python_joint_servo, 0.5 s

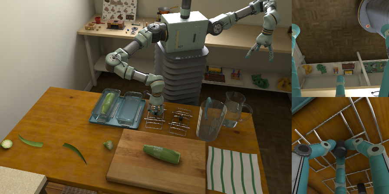R joints 76 58 -100 120 98 -89 -5, 393 -285 32, 0 0 -100, -9 100 0, 18, tips 0 -18 146, 15 8 145, -14 8 146. L joints 9 111 1 125 -100 105 -90, 301 429 301, 0 0 -100, 0 -100 0, 142, tips 0 82 147, 71 -41 147, -71 -41 147. Torso joints 454. Base. Camera 1374 -588 1031, -74 18 -65, 24 97 0
right.servo_j([1.332, 1.021, -1.754, 2.088, 1.717, -1.550, -0.088])
right.gripper.move(0.018)
right.move_thumb(0.000, -0.018, 0.146)
right.move_index(0.015, 0.008, 0.145)
right.move_middle(-0.014, 0.008, 0.146)
left.servo_j([0.157, 1.935, 0.026, 2.185, -1.745, 1.832, -1.569])
left.gripper.move(0.142)
left.move_thumb(0.000, 0.082, 0.147)
left.move_index(0.071, -0.041, 0.147)
left.move_middle(-0.071, -0.041, 0.147)
torso.move(0.454)
base.move(0.000, 0.000, 0.000)

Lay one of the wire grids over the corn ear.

right.servo_j([1.475, 1.068, -1.740, 2.160, 1.889, -1.660, -0.051])
right.gripper.move(0.003)
right.move_thumb(0.000, -0.003, 0.138)
right.move_index(-0.003, -0.002, 0.135)
right.move_middle(0.004, -0.002, 0.134)
left.servo_j([0.160, 1.935, 0.024, 2.186, -1.745, 1.832, -1.569])
